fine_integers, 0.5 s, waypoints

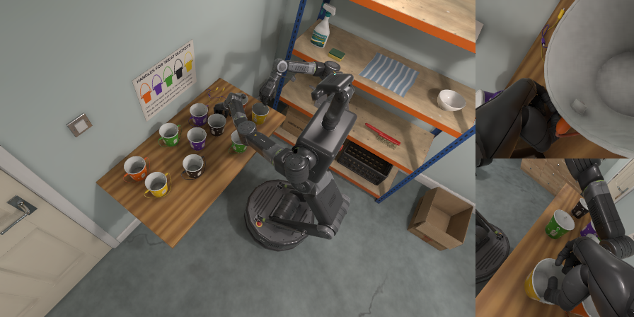R 382 -220 962, -5 1 -100, 4 100 1, 11, tips 17 29 106, 17 66 108, 6 44 74, -10 40 66, -22 39 59. L 614 -79 800, -8 20 -98, -97 20 12, 0, tips 17 -35 107, 19 -55 108, 7 -45 65, -10 -41 58, -21 -41 53. Base. Camera -29 845 2143, 24 -46 -85, -83 -56 7
38183,-21972,96223,-665,-30914,-94,1094,1718,2873,10592,1742,6574,10781,608,4360,7411,-961,4028,6584,-2154,3914,5920,61415,-7869,80047,-19201,23871,3204,11,1738,-3471,10689,1865,-5496,10807,665,-4468,6525,-1011,-4077,5831,-2148,-4084,5255,0,0,0

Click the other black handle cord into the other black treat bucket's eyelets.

38180,-21957,96228,-664,-30917,-95,1144,1712,2867,10592,1709,6603,10836,652,4382,7435,-961,4029,6597,-2139,3923,5917,61454,-8215,82240,-19205,23866,3200,0,1838,-4171,10289,1965,-4796,10407,667,-4547,6285,-991,-4350,5552,-2142,-4163,5080,-1,-18,-1
